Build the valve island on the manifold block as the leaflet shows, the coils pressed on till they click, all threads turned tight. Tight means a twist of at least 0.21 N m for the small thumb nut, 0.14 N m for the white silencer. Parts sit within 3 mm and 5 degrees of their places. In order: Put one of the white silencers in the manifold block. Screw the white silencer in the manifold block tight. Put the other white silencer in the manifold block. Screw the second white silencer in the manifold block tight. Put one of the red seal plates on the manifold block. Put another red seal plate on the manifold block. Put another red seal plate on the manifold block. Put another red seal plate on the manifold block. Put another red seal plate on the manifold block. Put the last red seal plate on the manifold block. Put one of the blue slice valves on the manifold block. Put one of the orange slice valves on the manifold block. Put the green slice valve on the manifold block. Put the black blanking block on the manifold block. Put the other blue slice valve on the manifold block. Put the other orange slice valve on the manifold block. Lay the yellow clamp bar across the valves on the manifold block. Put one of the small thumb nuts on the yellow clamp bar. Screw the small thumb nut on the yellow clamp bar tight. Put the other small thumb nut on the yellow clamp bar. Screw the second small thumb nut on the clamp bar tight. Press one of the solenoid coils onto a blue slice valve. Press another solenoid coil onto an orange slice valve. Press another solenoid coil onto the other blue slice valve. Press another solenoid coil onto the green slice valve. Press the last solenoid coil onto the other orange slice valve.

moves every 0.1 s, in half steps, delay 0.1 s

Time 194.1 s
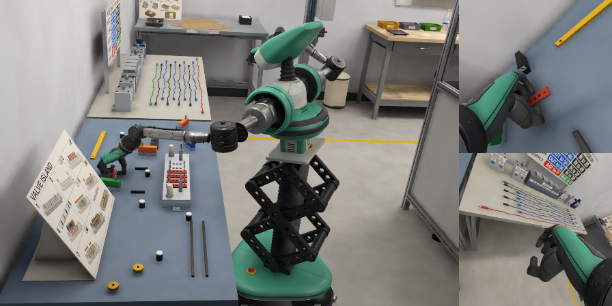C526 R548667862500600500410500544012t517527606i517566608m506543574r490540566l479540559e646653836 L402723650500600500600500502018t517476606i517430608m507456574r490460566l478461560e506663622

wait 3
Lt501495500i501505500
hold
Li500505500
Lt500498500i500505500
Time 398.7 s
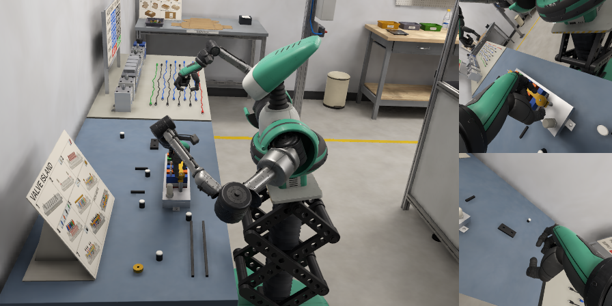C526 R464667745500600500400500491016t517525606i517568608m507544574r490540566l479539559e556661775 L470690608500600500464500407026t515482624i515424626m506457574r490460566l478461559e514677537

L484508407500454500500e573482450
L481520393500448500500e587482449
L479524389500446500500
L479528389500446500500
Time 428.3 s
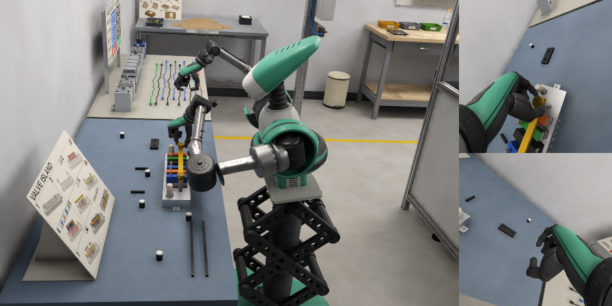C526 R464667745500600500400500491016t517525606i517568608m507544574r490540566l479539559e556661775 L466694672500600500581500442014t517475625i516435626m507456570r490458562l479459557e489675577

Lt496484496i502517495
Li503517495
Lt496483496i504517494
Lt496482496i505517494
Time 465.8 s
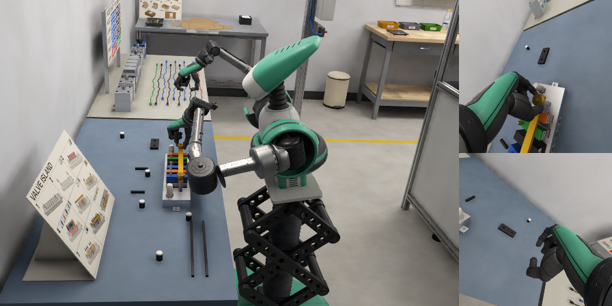C526 R464667745500600500400500491016t517525606i517568608m507544574r490540566l479539559e556661775 L466696671500600499575500433010t517471624i515435625m507456566r490460559l479460554e490677574

L501498501501534499500m500499498l500499498
L501498501500534500500
L501498501500534500500t500466484m500499498r500499499
L501498501500536500500
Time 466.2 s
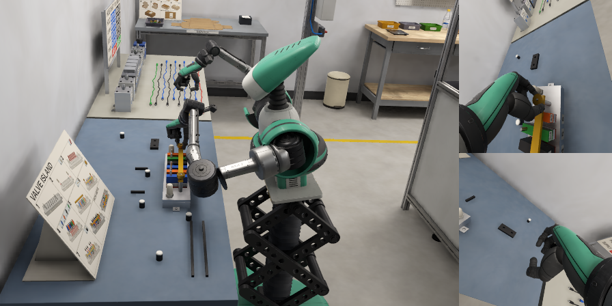C526 R464667745500600500400500491016t517525606i517568608m507544574r490540566l479539559e556661775 L465696671500600500557500418011t519471624i515435625m507455564r490459557l478458551e491678572

L501498501501536499500
L503498503501536499500t497466485r499499499
L504498501500534500500
L504498501500534500500
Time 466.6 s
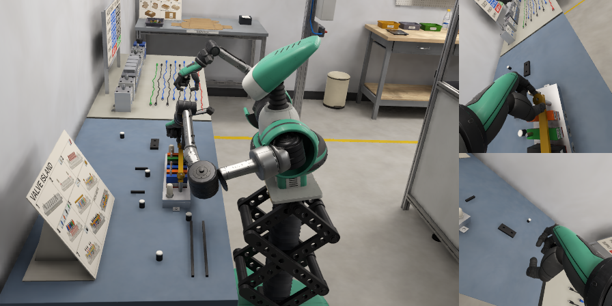C526 R464667745500600500400500491016t517525606i517568608m507544574r490540566l479539559e556661775 L465696671500600500535500406011t521470624i515435625m507455562r490458556l478458551e491679572

L506498503500534500500t494466485r500499500
L504498501501524499500
hold
hold
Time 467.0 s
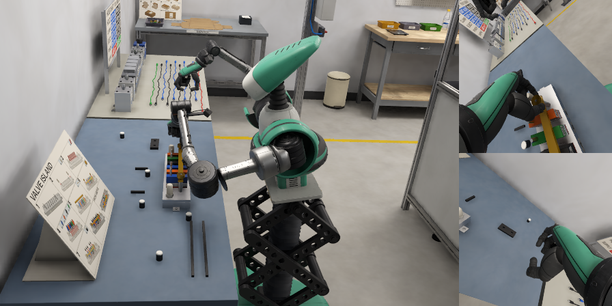C526 R465666745500600500400500491016t517525606i517568608m507544574r490540566l479539559e556661776 L466696671500600500514500401010t519470624i516436625m507455562r490457556l478458551e491679573

hold
L496500499499510501500
L496500499499522501500t495466484i506534483
L496498499500526500500
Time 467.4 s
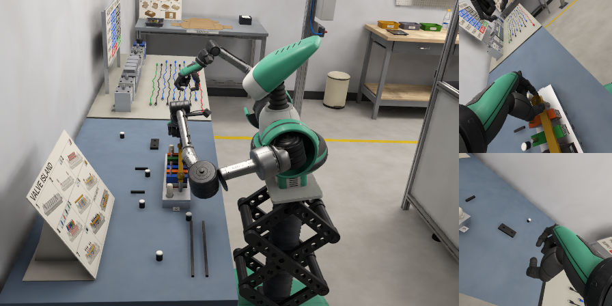C526 R465666745500600500400500491016t517525606i517568608m507544574r490540566l479539559e556661775 L466696671500600500511500401010t520470624i516436625m507455562r490457556l478458551e491680574

L494498497500526500500e495492509
hold
L496500499499506501500
Lt494466484
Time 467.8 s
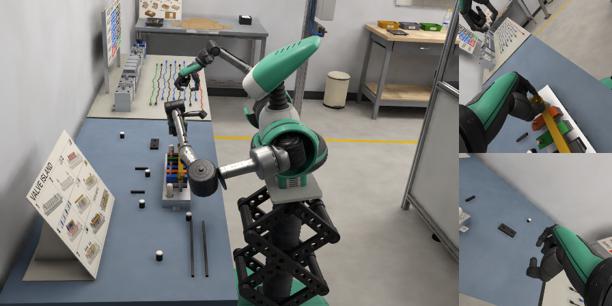C526 R464667745500600500400500491016t517525606i517568608m507544574r490540566l479539559e556661775 L466696671500600500495500400010t519470624i515436625m507455562r490457556l478458551e490679575

hold
L496500499500502500500
L496500499500508500500
L496500499499516499500
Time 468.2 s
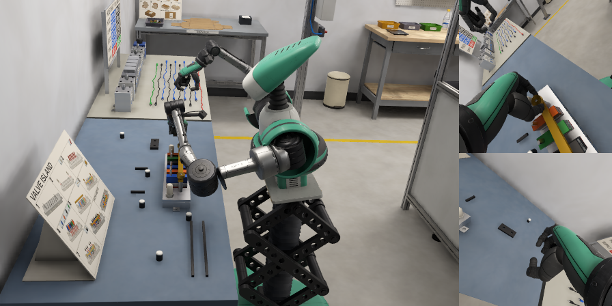C526 R464666745500600500400500491016t517525606i517568608m507544574r490540566l479539559e556661775 L466696671500600500493500400010t518470624i515436625m507455562r490457556l478458551e490679575

L497500500499520499500
L497500500500520500500t494466484
L499498499
L499500499499506501500
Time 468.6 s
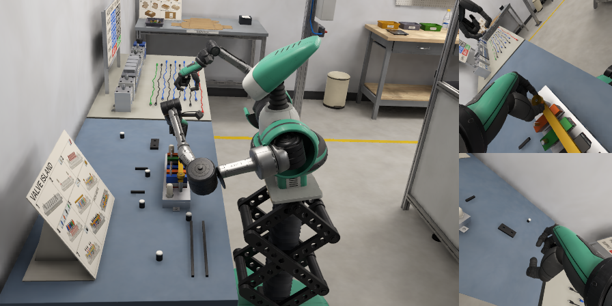C526 R464666745500600500400500491016t517525606i517568608m507544574r490540566l479539559e556661775 L466696671500600500481500402010t518470624i515436625m507455562r490457556l478458551e490679577

hold
hold
Lt497475490i505528488
Lt497491497i502510497
Lt500501500i500499500
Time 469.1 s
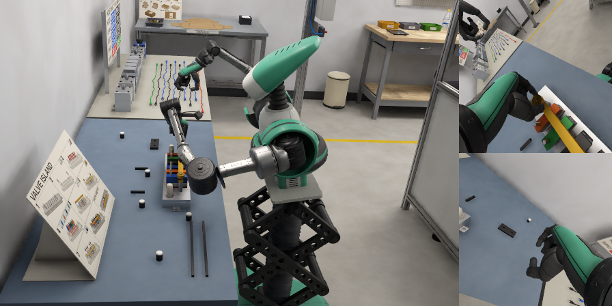C526 R464666745500600500400500491016t517525606i517568608m507544574r490540566l479539559e556661776 L466696671500600500480500402010t519470624i515435625m507455562r490457556l478458551e490679578

Lt499501500
Lt499502500i500499500
Lt499502500i500499500
L500498500t498507500i500495500m500501502r500501501l500501501
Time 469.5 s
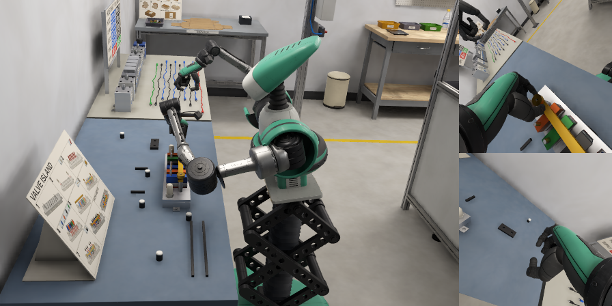C526 R464667745500600500400500491016t517525606i517568608m507544574r490540566l479539559e556661776 L466696671500600500479500402014t519473624i515432625m507455562r490457556l478458551e490679578

Lt497509500i500490500m500501506r500500503
Li500492500r500501504l501502505
Lt498504500i500497500m500500506r500503505l501501504
Lm499500506r500502506l501502504
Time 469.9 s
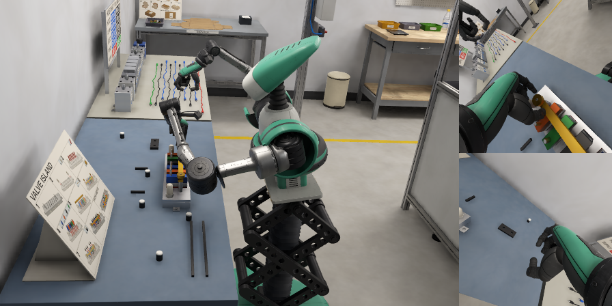C526 R464666745500600500400500491016t517525606i517568608m507544574r490540566l479539559e556661775 L466696671500600500479500402027t517481624i515424625m507456568r490458560l478460554e490679578

Ll501501503
Lt499500500m500500503r500499503
Lr500500502l500500502
L501496499
L501480499
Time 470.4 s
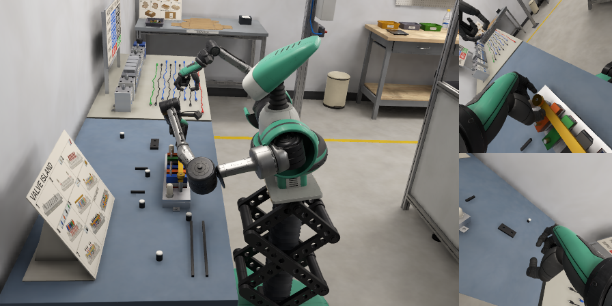C526 R464667745500600500400500491016t517525606i517568608m507544574r490540566l479539559e556661775 L466696671500600500479500402027t515482624i515424625m506456574r490459565l479462558e490679578

L501464493500498500500l500499501
L500462476500492500500
L499474453500486500500
L499486424501478499500
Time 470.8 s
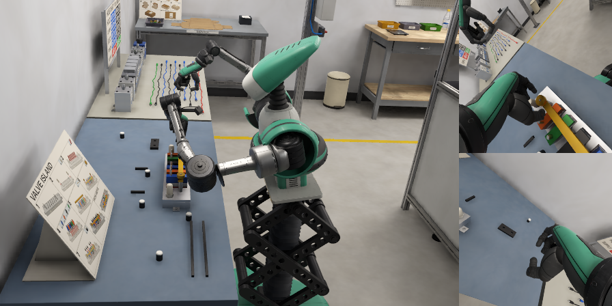C526 R464667745500600500400500491016t517525606i517568608m507544574r490540566l479539559e556661775 L466690669500600500481500402027t515482624i515424625m507456574r490460566l479461560e489676577

L499496400501472499500
L499500385499468499500
L500500381499466499500e557502398
L501500380499464499500e567498399
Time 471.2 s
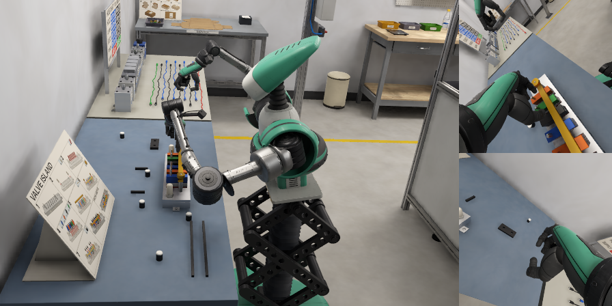C526 R464667745500600500400500491016t517525606i517568608m507544574r490540566l479539559e556661775 L465688650500600500500500400027t515482624i515424625m507456574r490460566l479461560e496678559

L500502378499464499500e576496407
L500500378500464500500
L500502378500466500500
L500510378499466499500
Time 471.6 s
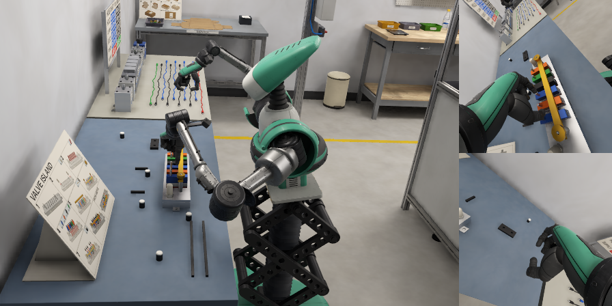C526 R464666745500600500400500491016t517525606i517568608m507544574r490540566l479539559e556661775 L465688624499600501527501404027t515482624i515424625m507456574r490460566l479461560e512678539

L497518381499466499500
L499522383499466499500
L502524382499466499500
L500526381499466499500
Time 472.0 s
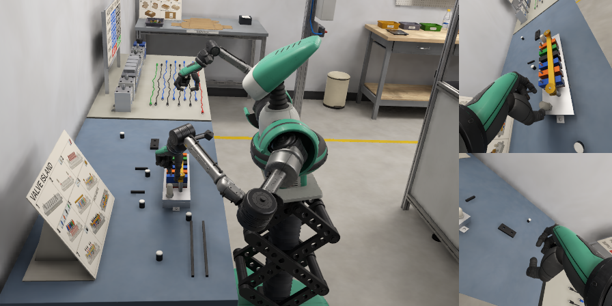C526 R464667745500600500400500491016t517525606i517568608m507544574r490540566l479539559e556661775 L464692599500600500550500413027t515482624i515424625m507456574r490460566l479461560e533674525

L500526381500466500500
L499526383500466500500
L499524383499464501500
L499524383497466500500
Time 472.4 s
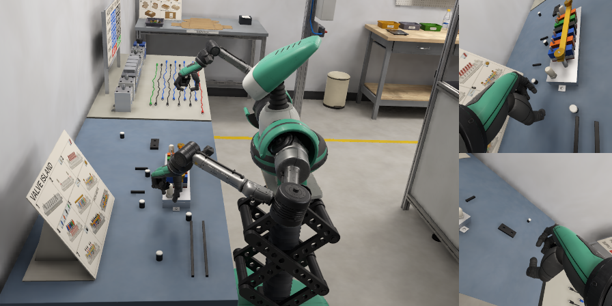C526 R464666745500600500400500491016t517525606i517568608m507544574r490540566l479539559e556661775 L464698574500600500570500428027t515482624i515424625m507456574r490460566l479461560e554663519

L500524381499466499500
L500526381500466500500e541466505
L500526384499466501500e533476506
L499522394499468501500e520482505
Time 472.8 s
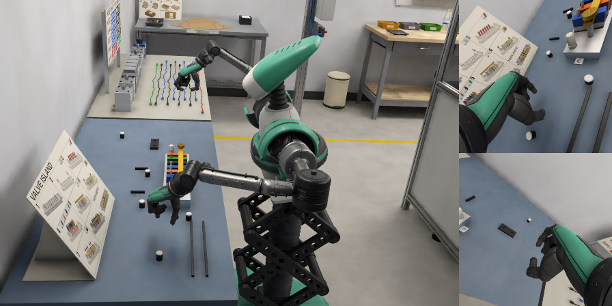C526 R464666745500600500400500491016t517525606i517568608m507544574r490540566l479539559e556661775 L463703549500600500585500448027t515482624i515424625m507456574r490460566l479461560e565652520

L501520409499474499500
L501516433500480500500
L499512456499486501500
L500506476
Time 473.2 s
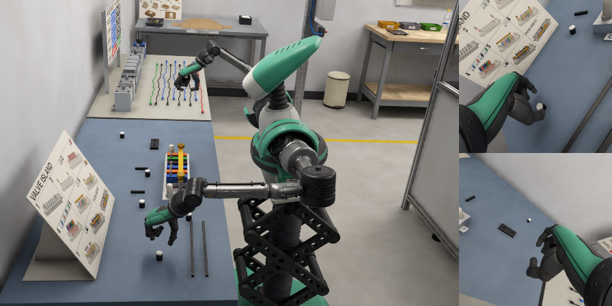C526 R464666745500600500400500491016t517525606i517568608m507544574r490540566l479539559e556661775 L463707530500600500594500466027t515482624i515424625m507456574r490460566l479461560e568649520

L500502492
hold
hold
hold
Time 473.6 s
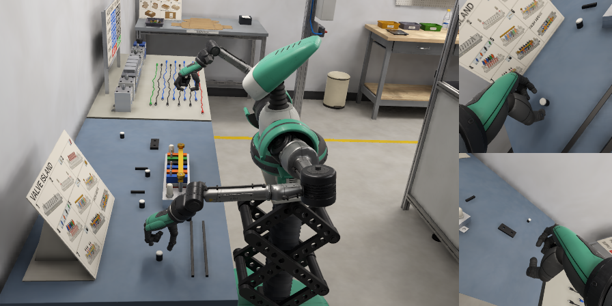C526 R464666745500600500400500491016t517525606i517568608m507544574r490540566l479539559e556661775 L463708527500600500595500469027t515482624i515424625m507456574r490460566l479461560e568649520

L500502500t500496500i500504500
L499506501501498499500
L499508501t500496500i500504500
L499508501t500497500i501504500
L499514501t501487498i502513497m500500498r500500498l500500498
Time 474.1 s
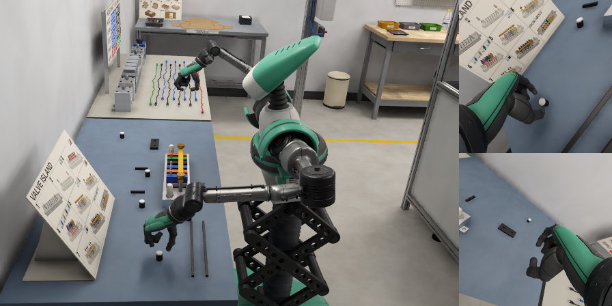C526 R464666745500600500400500491016t517525606i517568608m507544574r490540566l479539559e556661775 L463709527500600500595500469022t515479624i515428625m507456574r490460566l479461560e568650520

L500522503t499500500i500501500m500500501r500500501l501500500
L501524501t499503501i499496501r500500501
L500520500r500500501l500500501
L500514500
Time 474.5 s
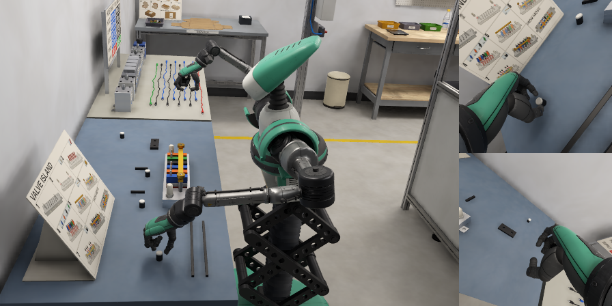C526 R464666745500600500400500491016t517525606i517568608m507544574r490540566l479539559e556661775 L462713527500600500595500469016t515475624i516432625m507456574r490460566l479461559e567650520

L500510500
hold
hold
hold
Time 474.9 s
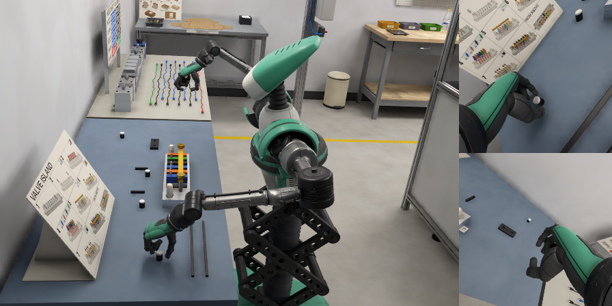C526 R464666745500600500400500491016t517525606i517568608m507544574r490540566l479539559e556661775 L462716527500600500595500469020t515478625i515429626m507456575r490460566l478461560e567651520

Lt501493500i500506500
hold
Lt500494500i500506500
Lt500495500i500506500
Lt499495500i500506500
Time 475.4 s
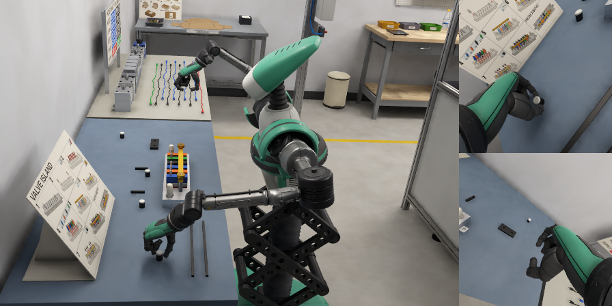C526 R464666745500600500400500491016t517525606i517568608m507544574r490540566l479539559e556661775 L462716527500600500595500469011t515471625i515435626m507456575r490460566l478461560e567651520

Lt500495500i501506500
Lt500493498i501508498m500500499
Lt502479492i504521491m500500497r500500497l501500498
Lt504467484i506533483
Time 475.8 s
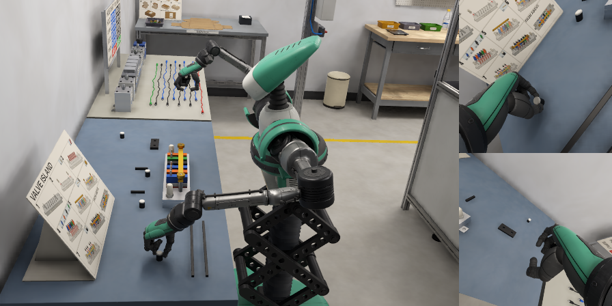C526 R464666745500600500400500491016t517525606i517568608m507544574r490540566l479539559e556661775 L462716527500600500595500469006t515469625i515438626m507456575r490460566l478461560e567651520

Lt505463481i507535480m500500497r500500497l501500497
L500492500t505466484i506533483m500500497r500500497
L500476500t505475490i504526488m500500497r500500497l501500497
L500464500t505482494i503519493m500500497r500500497
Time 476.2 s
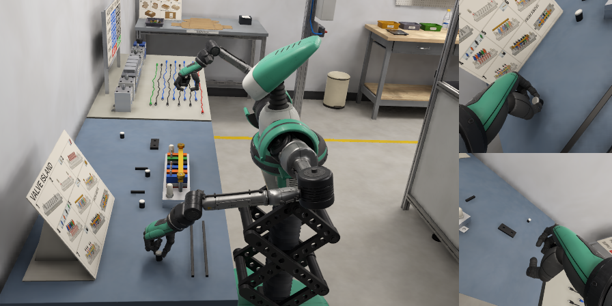C526 R464666745500600500400500491016t517525606i517568608m507544574r490540566l479539559e556661775 L462715527500600500595500469002t513466624i516441625m507456571r490460563l479461557e567651520

L501464501m500500497r500500497l500500498
L501474501m500500497r500499497l500500498
hold
Lm500500497r500499498l500499498
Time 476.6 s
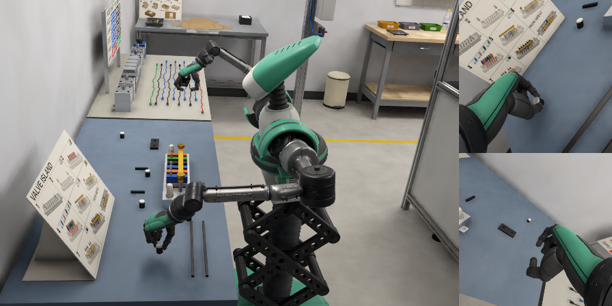C526 R464666745500600500400500491016t517525606i517568608m507544574r490540566l479539559e556661775 L463709527500600500595500469004t515466624i517440626m507456567r490460559l479461554e568650520

hold
hold
L500498500t504481493m500499498r499499499l500499499
L500498503
L500494521
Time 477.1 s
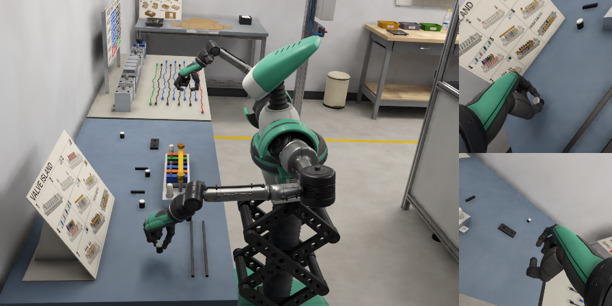C526 R464666745500600500400500491016t517525606i517568608m507544574r490540566l479539559e556661775 L462708527500600500595500469004t515467624i517440626m507456563r490459557l479459552e568650520

L499488543r500498499
L498482571
L497476595
L497472611501498501500t504479492i502521491
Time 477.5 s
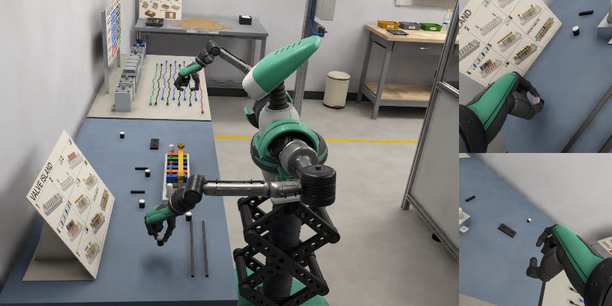C526 R464666745500600500400500491016t517525606i517568608m507544574r490540566l479539559e556661775 L462706536500600500595500469004t516466624i517440626m507455562r490457556l478459551e568649520

L497472616t505475489i504525488
L497472619t505471487i506529486
L496472618t504467484i507532483
L496470618t504464482i508535480
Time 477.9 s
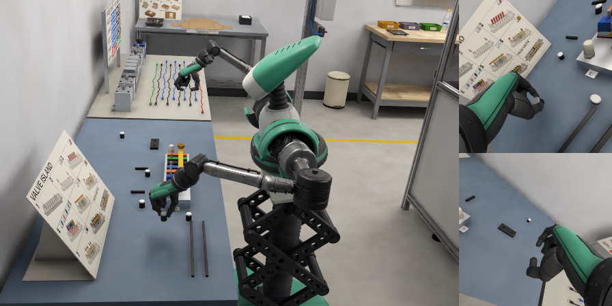C526 R464666745500600500400500491016t517525606i517568608m507544574r490540566l479539559e556661775 L462700560500600500596500470003t518466624i516441625m507455562r490457556l478459551e563653519

L496472618501498501500t504461479i509538477
L496472618e395580521
L497472619e383568534
L497470619500498500500l500499500e375554548
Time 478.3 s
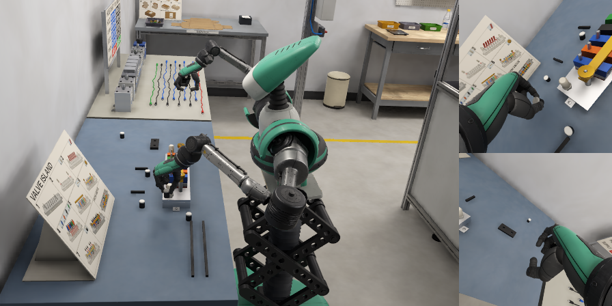C526 R464666745500600500400500491016t517525606i517568608m507544574r490540566l479539559e556661775 L461694584499600501596501472002t518465624i516441625m507455562r490457556l478459551e545670521

L497474616e378540560
L498476606e391522563
L499482591
L499494567
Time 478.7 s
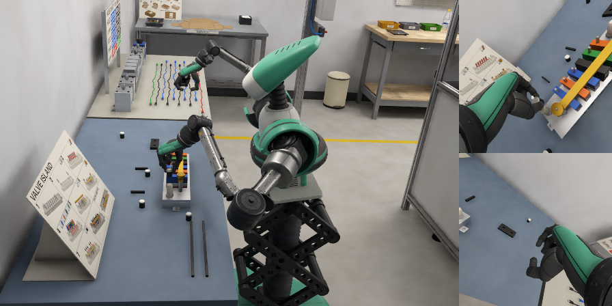C526 R464666745500600500400500491016t517525606i517568608m507544574r490540566l479539559e556661775 L461689608499600501596501473002t518465624i516441625m507455562r490457556l478458551e521678533

L498504544501500501500t501468485i507533482
L500506521t500476490i505526488m500499499r500499499l500500499
L502502507t499483494i503519492
Lr500500499
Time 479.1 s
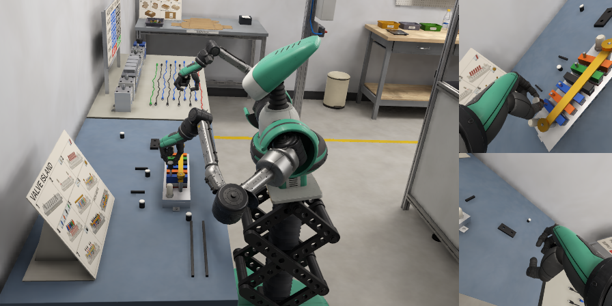C526 R464667745500600500400500491016t517525606i517568608m507544574r490540566l479539559e556661776 L461689619499600501596502473003t517466624i516441625m507455562r490456555l478458551e512680540

Lm500501501
hold
hold
L499500501
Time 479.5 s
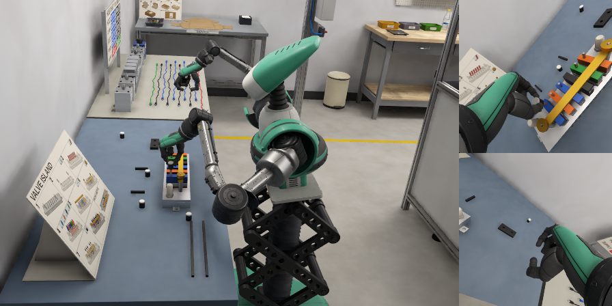C526 R464666745500600500400500491016t517525606i517568608m507544574r490540566l479539559e556661775 L461689619498600501596502473004t516467624i516441625m507455562r490456555l478458550e512680540

L499504501
L500508503501498501500
L501510501
L501510499
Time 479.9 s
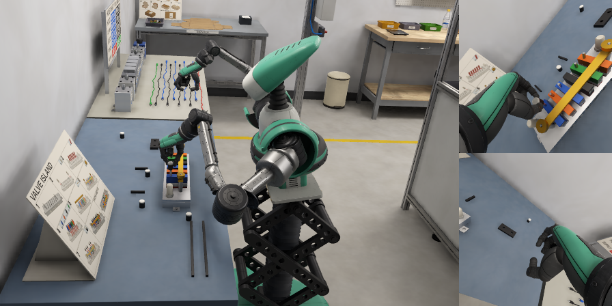C526 R464667745500600500400500491016t517525606i517568608m507544574r490540566l479539559e556661775 L461689619498600502596502473004t515467624i516441625m507455562r490456555l478458550e512680540

L501508499
L500508500
L500508500
L500510500t502480493i503518493r500500501l501500501
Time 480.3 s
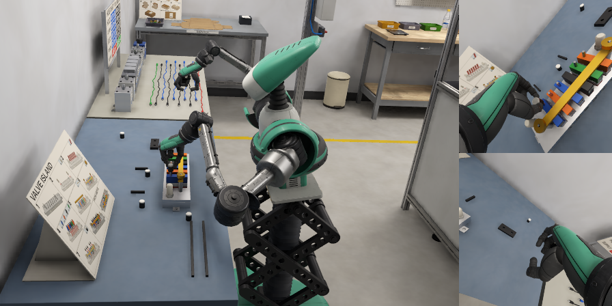C526 R464666745500600500400500491016t517525606i517568608m507544574r490540566l479539559e556661775 L461691619498600502596503474004t515467624i516441625m507455562r490456555l478458550e513681540

L500510500
L500510500
L500510500
L500512500
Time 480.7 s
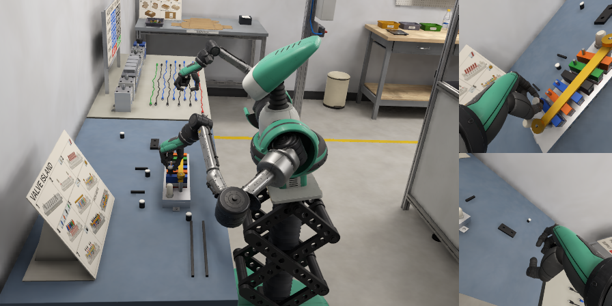C526 R464666745500600500400500491016t517525606i517568608m507544574r490540566l479539559e556661775 L461694619498600502596503474004t515467624i516441625m507455562r490456556l478458551e514682539

L501510499
L501510499
L500510500
L500514500t502477491i504523490
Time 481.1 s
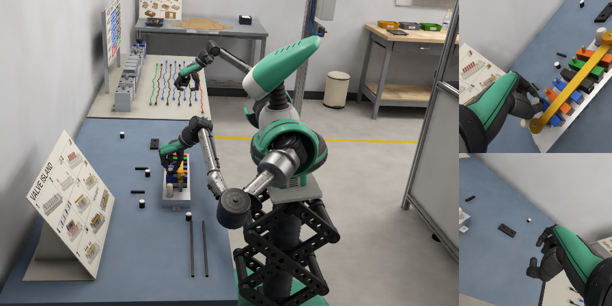C526 R464666745500600500400500491016t517525606i517568608m507544574r490540566l479539559e556661775 L461696619497600502596503474004t515467624i516441625m507455562r490456556l478458551e515683539

L500518500t503473489i505527488
L500522500t504469486i505530485
L499524499t505466483i504533481
L498524496t506463481i506535479
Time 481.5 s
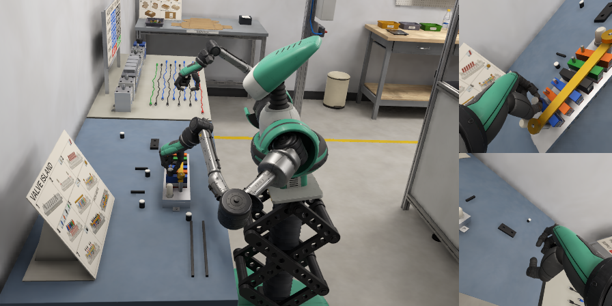C526 R465666745500600500400500491016t517525606i517568608m507544574r490540566l479539559e556661775 L461697620497600503596504474002t515465624i517443625m507455562r490456556l478458551e515683539

L497524494t506461479i507535478
L497500497500500500500t505462479
L497500494500500497500
Lt502470482i506528482
